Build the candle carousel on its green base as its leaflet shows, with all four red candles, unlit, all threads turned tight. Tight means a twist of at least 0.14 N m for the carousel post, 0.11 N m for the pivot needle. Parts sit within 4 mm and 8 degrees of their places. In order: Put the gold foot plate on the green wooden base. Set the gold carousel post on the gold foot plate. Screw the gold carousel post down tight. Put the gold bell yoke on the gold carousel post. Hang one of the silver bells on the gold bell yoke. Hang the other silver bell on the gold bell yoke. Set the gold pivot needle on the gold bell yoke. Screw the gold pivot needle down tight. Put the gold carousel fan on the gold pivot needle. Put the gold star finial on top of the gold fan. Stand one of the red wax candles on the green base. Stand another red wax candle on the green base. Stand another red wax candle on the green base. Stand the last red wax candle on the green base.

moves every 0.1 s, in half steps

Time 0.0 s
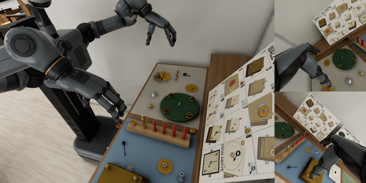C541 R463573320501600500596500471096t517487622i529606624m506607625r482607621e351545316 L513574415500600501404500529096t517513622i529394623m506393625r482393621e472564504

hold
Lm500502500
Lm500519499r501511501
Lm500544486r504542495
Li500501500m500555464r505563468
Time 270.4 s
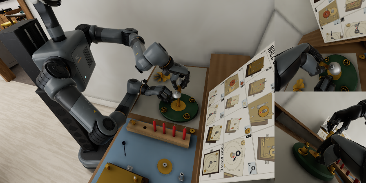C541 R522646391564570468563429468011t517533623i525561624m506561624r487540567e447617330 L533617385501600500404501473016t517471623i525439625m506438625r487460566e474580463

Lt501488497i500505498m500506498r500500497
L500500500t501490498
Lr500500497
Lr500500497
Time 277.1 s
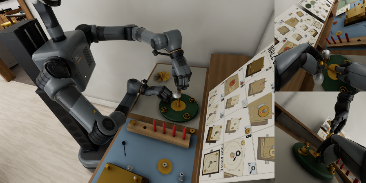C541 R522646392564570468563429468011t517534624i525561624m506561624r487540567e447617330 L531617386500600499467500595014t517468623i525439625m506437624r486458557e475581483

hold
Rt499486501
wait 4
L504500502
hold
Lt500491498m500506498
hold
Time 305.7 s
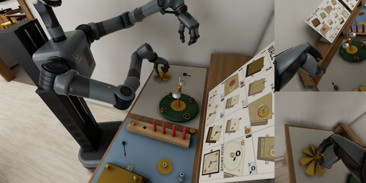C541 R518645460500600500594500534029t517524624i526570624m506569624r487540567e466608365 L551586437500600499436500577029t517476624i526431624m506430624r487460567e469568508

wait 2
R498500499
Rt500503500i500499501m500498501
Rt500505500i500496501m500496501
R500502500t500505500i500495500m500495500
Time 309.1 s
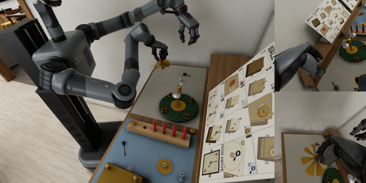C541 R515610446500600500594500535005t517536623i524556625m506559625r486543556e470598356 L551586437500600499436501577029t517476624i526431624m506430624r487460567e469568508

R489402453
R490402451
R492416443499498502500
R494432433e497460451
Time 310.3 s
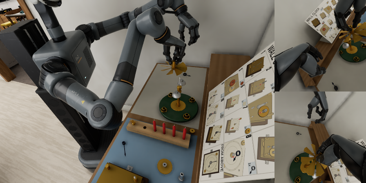C541 R528587393499600497593502538005t517536623i524556625m506559625r486543556e460588325 L551586437500600499436501577029t517476624i526431624m506430624r487460567e469568508

R543514439498498499500
R524524465
R509520487
hold
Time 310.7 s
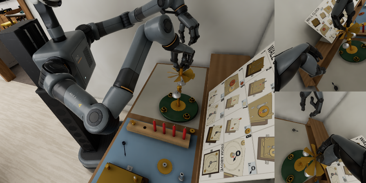C541 R533591386500600497592501539005t517536623i524556625m506559625r486543556e457589321 L551586437500600499436500577029t517476624i526431624m506430624r487460567e469568508

hold
hold
hold
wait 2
R498504499505502496500
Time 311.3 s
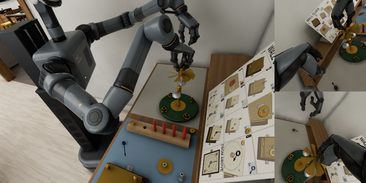C541 R532591386501600497592501538005t517536623i524556625m506559625r486543556e457589321 L551586437500600499436500577029t517476624i526431624m506430624r487460567e469568508

R495510497508504493500
R495512497507502495500
R498508499
R500508500
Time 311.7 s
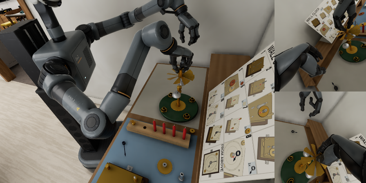C541 R532593386504600501593496537005t517536623i524556625m506559625r486543556e454592319 L551586437500600499436500577029t517476624i526431624m506430624r487460567e469568508

R499510502
hold
hold
hold
hold
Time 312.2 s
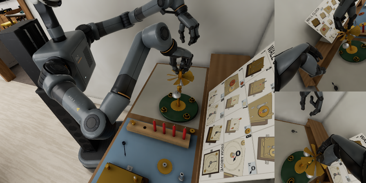C541 R532594386504600501593496537005t517536623i524556625m506559625r486543556e454593319 L551586437500600499436500577029t517476624i526431624m506430624r487460567e469568508

R500506500
R500512500
R500514500
R500514500
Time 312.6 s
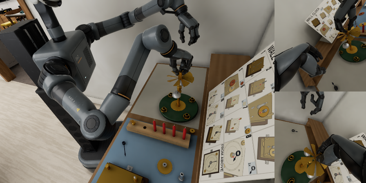C541 R532596386503600501593496537005t517536623i524556625m506559625r486543556e453594319 L551586437500600499436500577029t517476624i526431624m506430624r487460567e469568508

R500516500
R499514502
R499508502
R498502499
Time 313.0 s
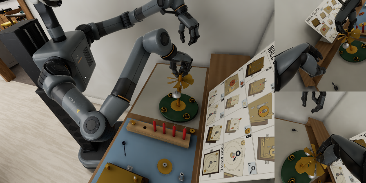C541 R532599386504600501593496537005t517536623i524556625m506559625r486543556e452595319 L551586437500600499436500577029t517476624i526431624m506430624r487460567e469568508

hold
hold
Rt500509497i500497499m500492497 L465514481500510500500t500497500i500502500m500502500
Rt500503499i500499500m500497499 L427528462500522500500t500495500i500504500m500504500
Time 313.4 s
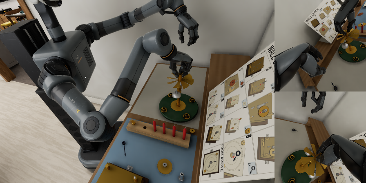C541 R532599386504600501593496537005t517535623i524556625m506559625r486543556e452595319 L548587435500600499439501579028t517475624i526431624m506430624r487460567e469569509

R500500500t500499500i500501500m500501500 L415532456500526500500t500495500
R500498500t500499500i500501500m500501500 L415532456500526500500t500496500i500504500m500504500e488516523
R500494500t500499500i500502500m500502500 L418534455502526501500i500500501m500501500
R500488500t500498500i500503500m500502500 L417534452500526500500t500493498i500503499m500503499r500500498
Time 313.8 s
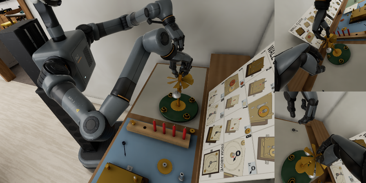C541 R532599386503600501593496537010t517533624i524557625m506561626r486543556e452594319 L529594426501600500455500589018t517470624i525435625m506435624r487460567e466574514

R500474496t500495500i501507500m500505499r500499502 L418534450499526502500t500499500i500501500m500500501r500500501
R500460487500496500500t500490500i501512500m500509499r500499505 L422532451499524502500t500495498i500504499m500503499r500500499
R504454455500484500500t500492500m500507500r500499505 L423534444499526502500t500503501i500500501m500501501r500500501
R508460422499474502500m500504500r500499505 L425534441500526500500m500501500
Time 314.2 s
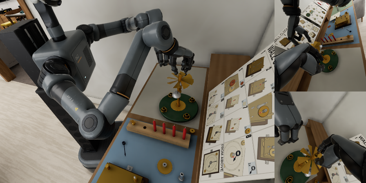C541 R532591382503600501591496542027t517525624i525568625m506569625r487542560e452591318 L512602415500600499473501596012t517466622i525438624m506437624r487460566e466579514

R512474404498470504500t500499500i500501500r500499505 L428534436500526500500
R510492403498468504500r500499504 L432532433500526500500
R509514409501468503500r500499503 L435534431499526502500e519514458
R509532416499470502500 L441534429499526502500e521510450
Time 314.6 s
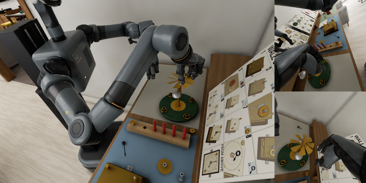C541 R534589361501600501578498562029t517524624i526569625m506570625r487541565e447589312 L496610400500600500493500600016t517469624i525437625m506437624r487460567e469583507

R508552422498470504500r500500501 L443534425500526500500
R507562433498470504500 L445534422500524500500
R505542462499482502500 L450532420500524500500
R502516488 L451532419500526500500
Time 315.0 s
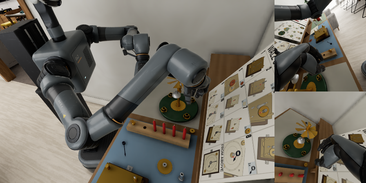C541 R536600347499600501565500576029t517524624i526569625m506570625r487540566e445591311 L484617383500600501513500599016t517469624i525437625m506437624r487460567e473586493

R500500500498500499500 L453532420498526499500
L453532420498526499500
L455534420498526499500
L458536427498522499500
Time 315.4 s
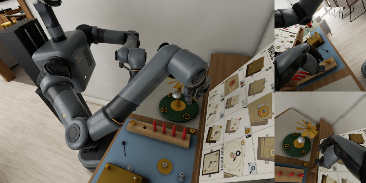C541 R536600347500600500565500576029t517524624i526569625m506570625r487541566e445591311 L474625365500600500532500595016t517469624i525437625m506437624r487460567e474588475

L473538453500514500500
L489538483
L499524497497500501500
hold
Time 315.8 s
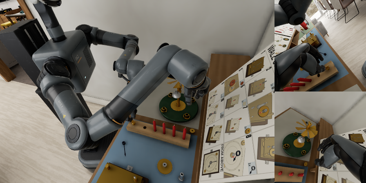C541 R536600347500600500565500576029t517524624i526569625m506570625r487541566e445591311 L471632359500600500538500592016t517469624i525437625m506437624r487460567e473591468

hold
hold
hold
L499500502
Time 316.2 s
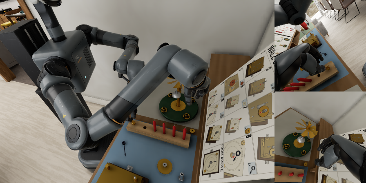C541 R536600347500600500565500576029t517524624i526569625m506570625r487541566e445591311 L471632359500600500538500592016t517469624i525437625m506437624r487460567e473592468

hold
hold
hold
L502520501
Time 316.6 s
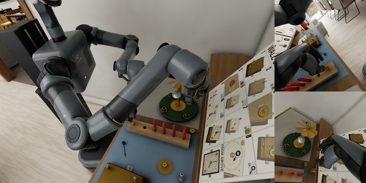C541 R536600347500600500565500576029t517524624i526569625m506570625r487541566e445591311 L471633359500600500538500592016t517469624i525437625m506437624r487460567e473592468

L504542502
L504546502
L503540499
L500524500
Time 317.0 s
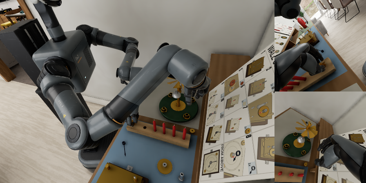C541 R536600347500600500565500576029t517524624i526569625m506570625r487541566e445591311 L471642359499600500538500592016t517469624i525437625m506437624r487460567e472596469

hold
hold
L500500500
Lt500497500i500504499m500502500
Lt500495500i499506499m500505500
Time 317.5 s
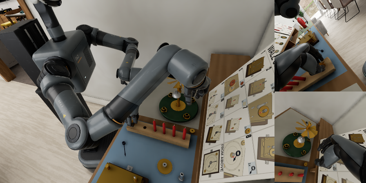C541 R536600347500600500565500576029t517524624i526569625m506570625r487541566e445591311 L471642359500600500538500592013t517468624i525439625m506438624r487460567e471596469

L498502499t500495500
Lt500495500i500504500m500505500
L500502500t500495500i500504500m500505500
Lt500495500i500504500m500505500
